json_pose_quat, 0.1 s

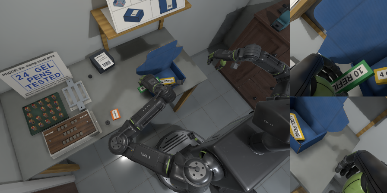R 410 -291 898, 0 -1 -100, 97 25 0, 40, tips 15 19 125, 21 74 126, 4 74 126, -12 75 122, -28 77 110. L 504 107 870, 23 0 -97, -97 -2 -23, 31, tips 15 -24 124, 21 -70 125, 4 -70 125, -13 -70 122, -28 -67 110. Base. Camera 179 386 1668, 31 -26 -91, -53 -85 6
{"right": {"position": [0.410, -0.291, 0.898], "rotation": [0.000, 0.613, 0.790, -0.003], "gripper": 0.040, "thumb": [0.015, 0.019, 0.125], "index": [0.021, 0.074, 0.126], "middle": [0.004, 0.074, 0.126], "ring": [-0.012, 0.075, 0.122], "little": [-0.028, 0.077, 0.110]}, "left": {"position": [0.504, 0.107, 0.870], "rotation": [0.083, -0.709, 0.695, -0.082], "gripper": 0.031, "thumb": [0.015, -0.024, 0.124], "index": [0.021, -0.070, 0.125], "middle": [0.004, -0.070, 0.125], "ring": [-0.013, -0.070, 0.122], "little": [-0.028, -0.067, 0.110]}, "base": [0.000, 0.000, 0.000]}

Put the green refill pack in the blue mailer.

{"right": {"thumb": [0.015, 0.019, 0.124]}, "left": {"position": [0.508, 0.048, 0.863], "rotation": [0.077, -0.704, 0.702, -0.081], "gripper": 0.016, "thumb": [0.014, -0.044, 0.119], "index": [0.021, -0.060, 0.123], "middle": [0.004, -0.064, 0.123], "ring": [-0.012, -0.066, 0.121]}}
